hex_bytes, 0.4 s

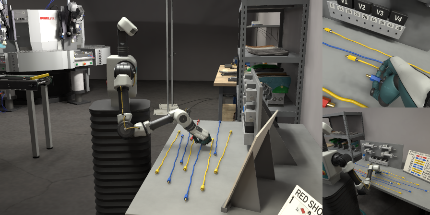R 227 640 1836, 10 93 36, 96 0 -27, 1, tips 18 34 106, 19 58 107, 6 44 63, -10 41 57, -22 41 52. Base. Camera 651, 0 22 97, 100 1 0

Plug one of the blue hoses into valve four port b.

8AD7FA6117857D5AD0FFF7FD7D98187F68238158008008008018107FB800800800800800800
